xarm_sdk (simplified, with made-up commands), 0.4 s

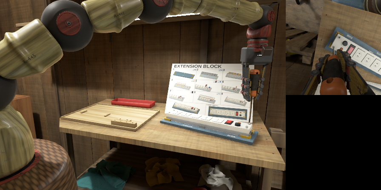R 761 -378 963, 0 0 -100, -56 83 1, 27. Base. Camera -48 -530 1130, 74 64 -21, 65 -76 -2
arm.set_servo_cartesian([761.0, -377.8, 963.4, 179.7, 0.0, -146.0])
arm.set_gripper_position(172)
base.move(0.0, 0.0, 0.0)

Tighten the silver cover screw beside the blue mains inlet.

arm.set_servo_cartesian([757.8, -374.4, 963.4, 179.9, 0.2, -93.5])
arm.set_gripper_position(0)
base.move(0.0, -0.1, 0.0)
